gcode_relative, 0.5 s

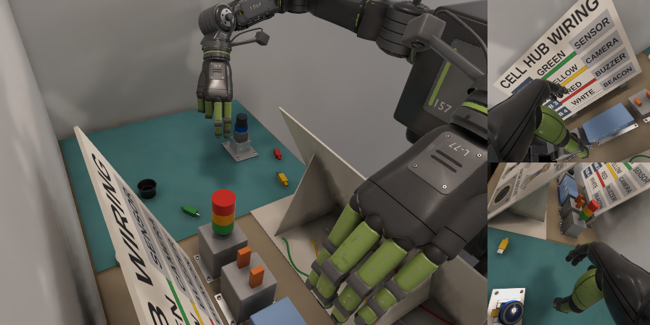R 408 -354 141, 0 1 -100, 47 88 0, 70, tips 15 4 124, 24 89 125, 6 89 126, -10 40 66, -21 39 60. L 519 149 322, 0 0 -100, -100 0 0, 96, tips 15 12 123, 21 -106 124, 4 -106 125, -13 -107 122, -28 -104 102. Base. Camera 729 247 588, -42 -65 -64, -86 50 6

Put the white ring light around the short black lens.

T1 G91 G1 X96.1 Y52.9 Z-22.8 A-0.4 B0.2 C-8.2 S70.4
